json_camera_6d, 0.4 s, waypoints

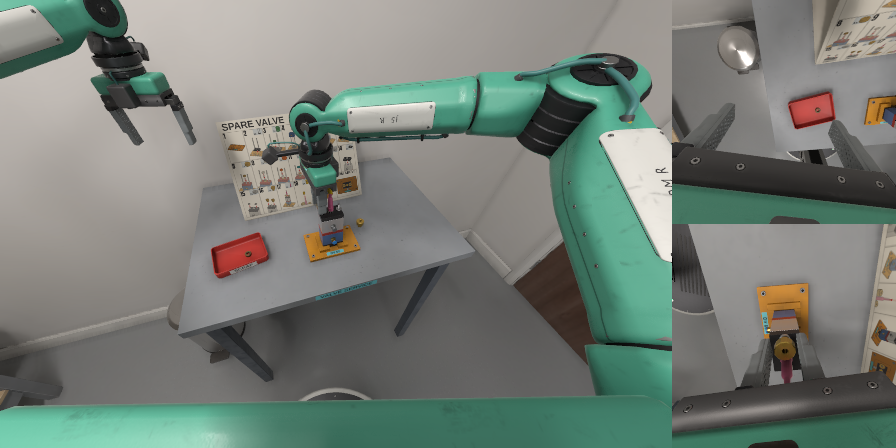R -41 -49 552, 0 69 72, -39 -67 63, 29. L -384 -191 499, 0 69 72, 100 -1 1, 110. Camera 530, 0 -69 -72
{"right": {"position": [-0.041, -0.049, 0.552], "rotation": [-0.922, 0.279, -0.270, -0.388, -0.669, 0.634], "gripper": 0.029}, "left": {"position": [-0.384, -0.191, 0.499], "rotation": [-0.015, -0.719, 0.695, 1.000, -0.011, 0.010], "gripper": 0.110}}

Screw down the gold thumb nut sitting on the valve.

{"right": {"position": [-0.038, -0.047, 0.550], "rotation": [-0.323, 0.682, -0.656, -0.946, -0.237, 0.220], "gripper": 0.029}, "left": {"position": [-0.384, -0.191, 0.499], "rotation": [-0.015, -0.720, 0.694, 1.000, -0.010, 0.011], "gripper": 0.110}}
